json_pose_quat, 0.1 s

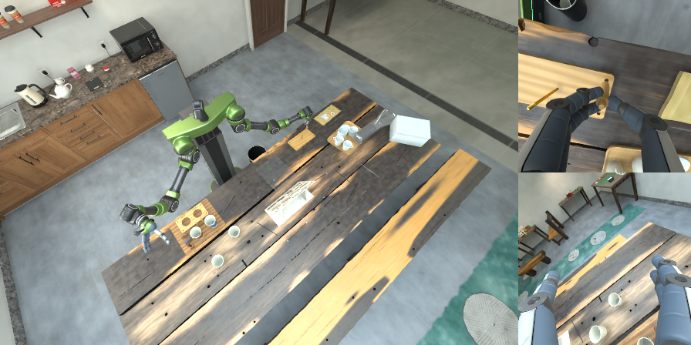R 578 -655 676, 84 -20 -51, -42 -83 -37, 126, tips 0 -75 146, 12 74 147, -12 74 147. L 233 910 117, -1 -4 -100, -13 99 -4, 5, tips 0 12 144, 12 -10 146, -12 -10 146. Base. Camera 1108 -285 1850, -39 24 -89, 63 78 -6
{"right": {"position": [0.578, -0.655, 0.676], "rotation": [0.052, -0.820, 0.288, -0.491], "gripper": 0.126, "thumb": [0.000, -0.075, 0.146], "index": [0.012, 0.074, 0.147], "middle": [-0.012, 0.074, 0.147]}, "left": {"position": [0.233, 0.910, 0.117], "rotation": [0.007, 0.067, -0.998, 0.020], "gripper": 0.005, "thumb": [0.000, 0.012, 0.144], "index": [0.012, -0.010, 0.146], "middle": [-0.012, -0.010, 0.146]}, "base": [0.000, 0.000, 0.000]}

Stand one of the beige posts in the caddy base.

{"right": {"rotation": [0.053, -0.820, 0.289, -0.491]}, "left": {"position": [0.234, 0.913, 0.108], "rotation": [0.012, 0.068, -0.997, 0.030], "gripper": 0.000, "thumb": [0.000, -0.007, 0.135], "index": [0.012, 0.009, 0.136], "middle": [-0.012, 0.008, 0.138]}}
